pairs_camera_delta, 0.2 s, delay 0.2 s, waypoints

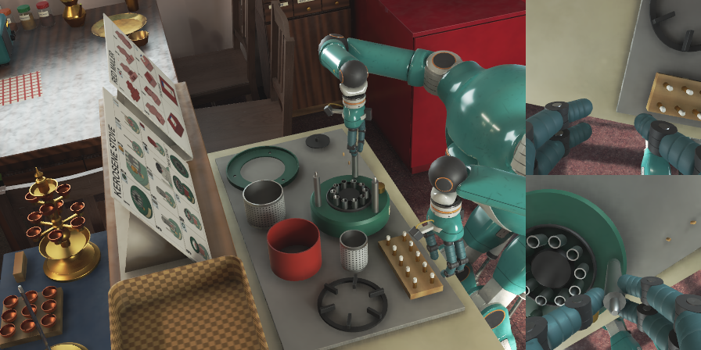R 256 -73 1841, 10 79 60, 31 -60 74, 8, tips 0 -14 145, 12 12 146, -12 9 146. L 382 185 1413, 11 79 60, -39 -52 76, 35, tips 0 27 145, 12 -26 146, -12 -26 147. Base. Camera 1245, -11 -79 -60

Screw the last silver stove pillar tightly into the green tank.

R: position x=+0 y=+5 z=+4 rotation rx=+0.0 ry=+0.2 rz=+0.1 grip=-8 thumb thumb_x=+0 thumb_y=+7 thumb_z=-3 index index_x=+0 index_y=-9 index_z=-3 middle middle_x=+0 middle_y=-4 middle_z=-2 | L: position x=+0 y=+0 z=+0 rotation rx=-0.3 ry=+0.2 rz=+0.1 grip=+1 thumb thumb_x=+0 thumb_y=+0 thumb_z=+0 index index_x=+0 index_y=+0 index_z=+1 middle middle_x=+0 middle_y=+0 middle_z=+0 | base forward=+0 left=-1 turn_left=+0.0
